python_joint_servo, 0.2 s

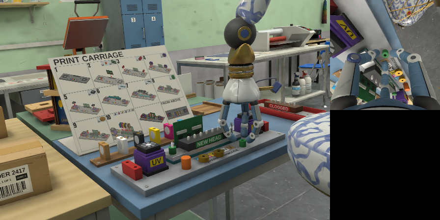R joints 18 25 43 139 -38 28 -63, 340 110 30, 0 0 -100, -50 86 0, 28, tips 0 -22 147, 19 11 147, -19 11 147. Torso joints 517. Base. Camera -181 703 304, 80 -55 -24, -59 -81 -8
arm.servo_j([0.306, 0.440, 0.748, 2.420, -0.668, 0.482, -1.097])
arm.gripper.move(0.028)
arm.move_thumb(0.000, -0.022, 0.147)
arm.move_index(0.019, 0.011, 0.147)
arm.move_middle(-0.019, 0.011, 0.147)
torso.move(0.517)
base.move(0.000, 0.000, 0.000)

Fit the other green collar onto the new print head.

arm.servo_j([0.274, 0.456, 0.715, 2.423, -0.700, 0.461, -1.065])
